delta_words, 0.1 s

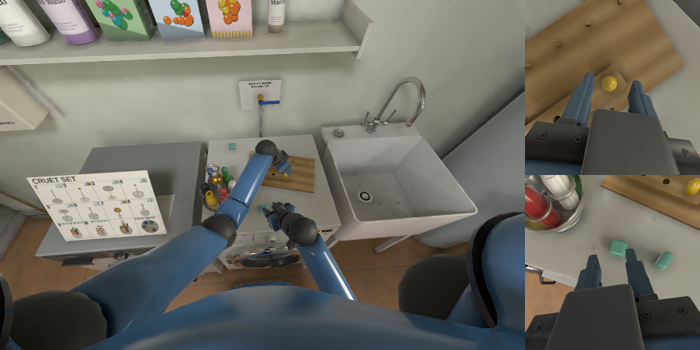R 30 683 312, -35 71 61, 87 0 50, 34. L 103 716 528, 40 87 30, 59 0 -81, 47. Base. Camera 813, 0 83 56, 100 0 0

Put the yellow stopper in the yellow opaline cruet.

R right 0 L right 1 down 5 tipaway 0 B500500500
